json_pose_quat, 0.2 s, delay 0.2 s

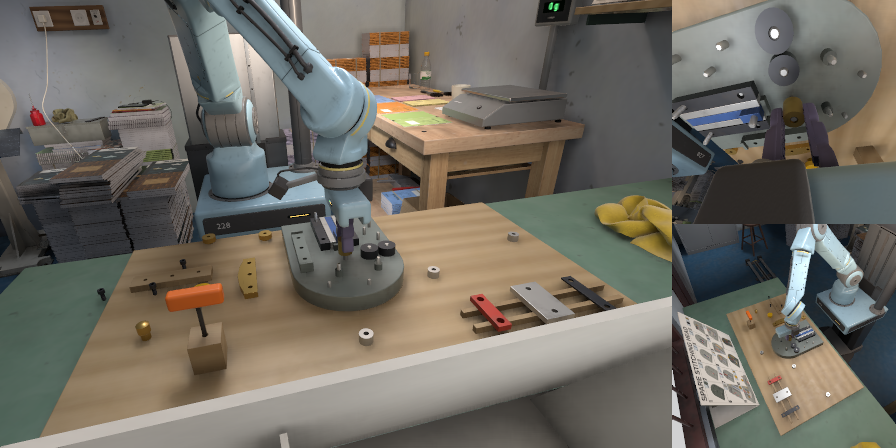R 521 163 74, 0 0 -100, 100 0 0, 20. Camera 1021 46 349, -88 19 -44, 23 97 -4
{"arm": {"position": [0.521, 0.163, 0.074], "rotation": [0.001, -0.709, -0.705, -0.001], "gripper": 0.020}}

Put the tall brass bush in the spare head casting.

{"arm": {"position": [0.521, 0.163, 0.061], "rotation": [0.000, -0.708, -0.706, -0.001], "gripper": 0.000}}
